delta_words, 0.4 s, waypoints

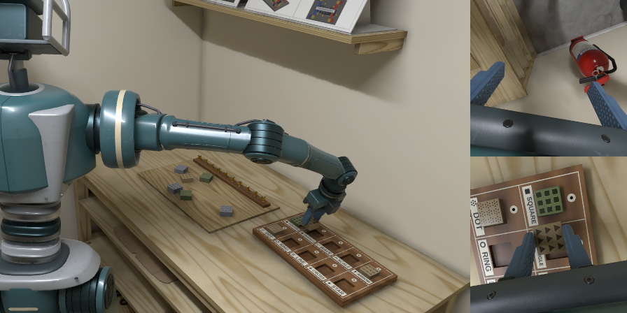R 262 739 1239, -24 91 33, 81 0 58, 37. L -622 316 1311, 0 100 0, -100 0 -7, 110. Base. Camera 1688, 2 41 91, 100 -5 0

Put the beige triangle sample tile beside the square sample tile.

R right 15 down 13 near 12 cw 2 close 17 L right 0 B500500500
